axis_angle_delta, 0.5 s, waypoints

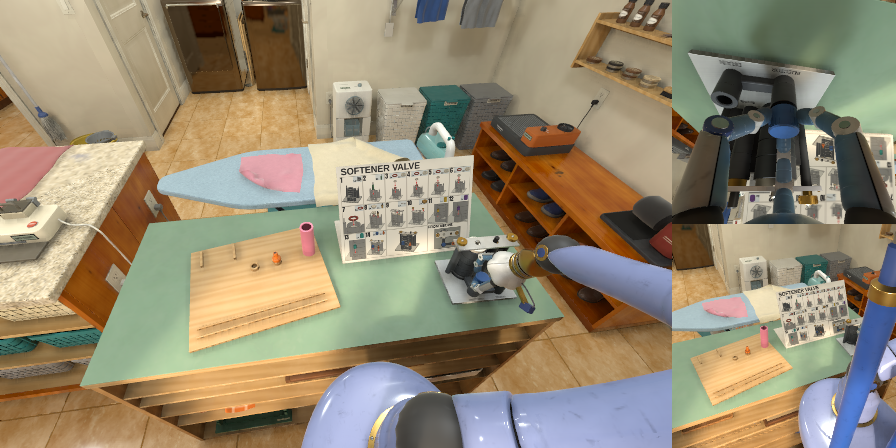R 405 -308 85, 41 6 -91, 33 92 21, 29, tips 0 -24 146, 19 13 146, -18 10 146. Base. Camera 20 140 751, 69 -9 -72, -13 -99 0

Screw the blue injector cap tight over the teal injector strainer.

position: -0.4 0.3 -0.3; rotation: 0.01 0.02 -1.00 52.0; gripper: 1.4; thumb: 0.0 1.4 -0.6; index: -1.5 -1.1 -0.7; middle: 1.6 -0.8 -0.9
base: 0.0 0.0 0.0
